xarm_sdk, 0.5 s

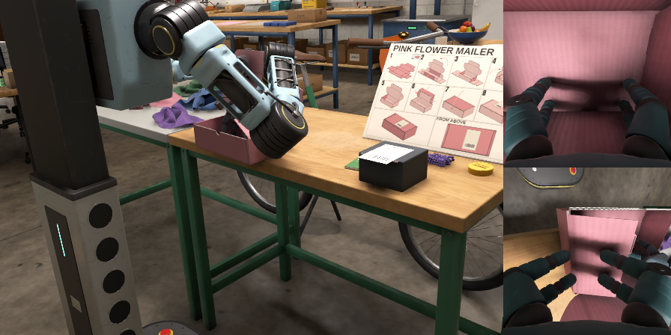R 401 -120 914, 10 43 -90, 7 89 44, 35, tips 19 -28 117, 19 24 116, -19 22 115, -19 -23 115. L 459 34 837, -10 1 -99, 13 99 0, 100, tips 19 58 131, 19 -58 131, -19 -59 131, -19 59 131. Base. Camera -555 -1031 1282, 66 67 -35, 69 -72 -7
right.set_servo_cartesian([401.0, -120.3, 913.5, 153.8, 3.4, 173.8])
right.set_gripper_position(267)
right.move_thumb(18.5, -27.7, 117.2)
right.move_index(18.6, 23.6, 116.1)
right.move_middle(-18.6, 22.5, 115.3)
right.move_ring(-18.6, -23.1, 115.3)
left.set_servo_cartesian([458.6, 33.8, 837.2, 180.0, -6.0, 172.5])
left.set_gripper_position(763)
left.move_thumb(18.5, 58.2, 131.2)
left.move_index(18.6, -58.2, 131.4)
left.move_middle(-18.6, -58.6, 130.7)
left.move_ring(-18.6, 58.6, 130.8)
base.move(0.0, 0.0, 0.0)

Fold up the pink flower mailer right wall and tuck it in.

right.set_servo_cartesian([403.0, -113.1, 888.8, 168.9, 5.6, 173.6])
right.set_gripper_position(434)
right.move_thumb(18.5, -35.1, 117.4)
right.move_index(18.6, 43.1, 118.1)
right.move_middle(-18.6, 35.3, 117.9)
right.move_ring(-18.6, -35.1, 117.8)
left.set_servo_cartesian([458.7, 34.5, 829.5, 180.1, -6.7, 172.6])
left.set_gripper_position(764)
left.move_thumb(18.5, 58.3, 131.2)
left.move_index(18.6, -58.4, 131.3)
left.move_middle(-18.6, -50.7, 132.7)
left.move_ring(-18.6, 48.2, 133.0)
base.move(-0.2, 0.0, 0.0)
